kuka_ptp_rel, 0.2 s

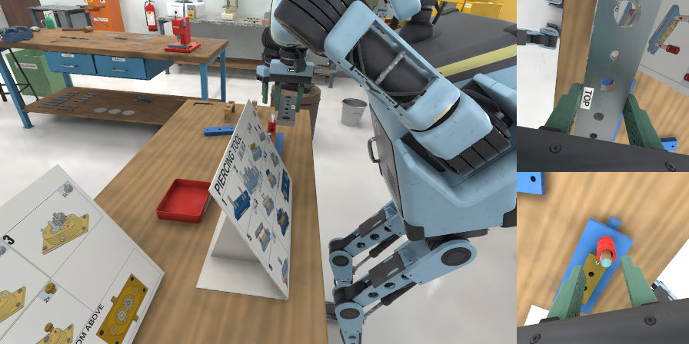R joints 115 64 -82 119 -85 98 -75, 428 -304 1011, 0 0 -100, -76 -64 0, 42. L joints 147 4 -102 101 -58 77 0, 363 -53 1083, 0 1 -100, 100 0 0, 48. Torso joints 433. Base. Camera 363 732 1380, 8 -83 -56, -99 -12 5

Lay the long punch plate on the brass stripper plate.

R: PTP_REL {A1 0.11, A2 0.24, A3 0.11, A4 0.14, A5 0.09, A6 0.04, A7 -0.09}
L: PTP_REL {A1 -1.51, A2 -0.96, A3 -1.92, A4 1.22, A5 -2.10, A6 -2.70, A7 1.32}
L: GRIP(37.8)
